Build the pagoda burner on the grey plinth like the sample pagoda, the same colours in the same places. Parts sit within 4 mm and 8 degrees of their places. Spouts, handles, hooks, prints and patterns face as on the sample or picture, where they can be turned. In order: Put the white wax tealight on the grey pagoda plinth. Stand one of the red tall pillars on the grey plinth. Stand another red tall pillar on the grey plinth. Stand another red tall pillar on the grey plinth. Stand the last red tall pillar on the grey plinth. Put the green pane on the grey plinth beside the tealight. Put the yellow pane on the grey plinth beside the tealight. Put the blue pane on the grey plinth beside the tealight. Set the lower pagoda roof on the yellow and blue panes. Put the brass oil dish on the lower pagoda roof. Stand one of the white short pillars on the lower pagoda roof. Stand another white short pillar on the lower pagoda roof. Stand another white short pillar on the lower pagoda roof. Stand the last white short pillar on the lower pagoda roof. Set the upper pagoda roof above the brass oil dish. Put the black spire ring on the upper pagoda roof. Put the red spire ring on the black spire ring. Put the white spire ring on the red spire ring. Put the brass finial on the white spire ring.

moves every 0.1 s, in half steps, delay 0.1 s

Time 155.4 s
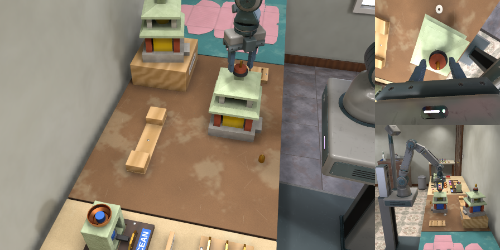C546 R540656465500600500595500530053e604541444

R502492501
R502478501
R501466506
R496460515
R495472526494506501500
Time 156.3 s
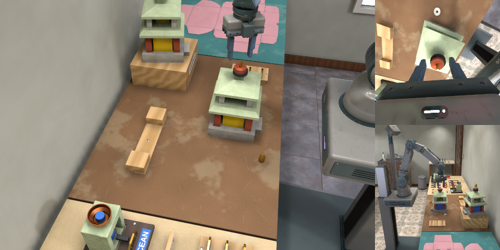C546 R540650471500600491598501520053e605542447

R489552570471532498500
R486552567471532498500e448542578
R487552563473532499500
R490552553474528501500
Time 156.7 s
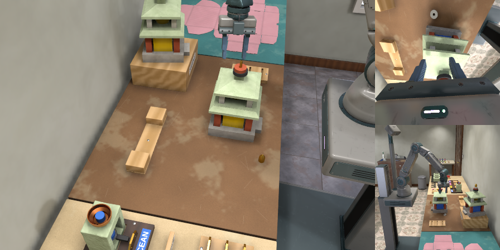C546 R537661485497596472600502497053e593549460

R492552540477526500500
R491562531484518501500
R494576528
R497592520498502499500
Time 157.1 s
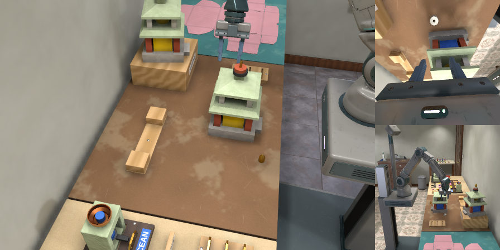C546 R536672494491590458598500479053e586558474

R497602513
R501606506
R502604501
R500586500
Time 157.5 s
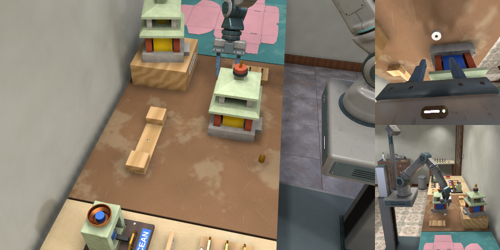C546 R535692497491590457598499479053e578570483

R500560500
R500534500
hold
hold
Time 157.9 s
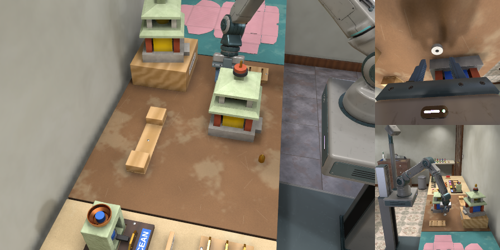C546 R535705497491590457598499479053e573579488

hold
hold
R502514501
R502530501
